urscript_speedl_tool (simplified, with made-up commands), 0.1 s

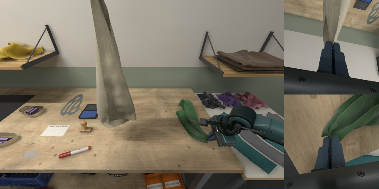R 313 465 327, -1 95 31, -1 -31 95, 3. L -111 -63 346, -1 85 53, -100 -1 0, 2. Base. Head 0 34. Camera 1204, 0 56 83, 100 0 0

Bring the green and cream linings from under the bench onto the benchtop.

right: speedl(in_tool([0.000, -0.120, 0.071, 0.22, 0.00, 0.01]), a=5)
right: rq_move(255)
left: speedl(in_tool([0.000, 0.000, 0.000, 0.00, 0.00, 0.00]), a=5)
left: rq_move(255)
set_base([0.000, 0.000, 0.00])
set_head([0.00, 0.00])
